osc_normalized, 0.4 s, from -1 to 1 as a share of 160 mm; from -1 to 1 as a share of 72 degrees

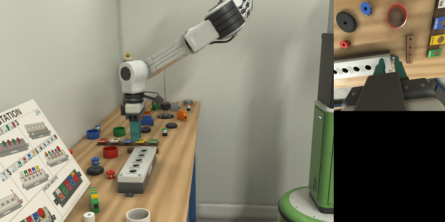R 687 297 89, 0 0 -100, 4 -100 0, 29. Base. Camera 435 1451 459, 12 -97 -23, -99 -12 -3

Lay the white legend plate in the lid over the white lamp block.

[0.161, -0.222, 0.103, 0.000, -0.002, 0.521, -0.29, 0.000, 0.000, 0.000]
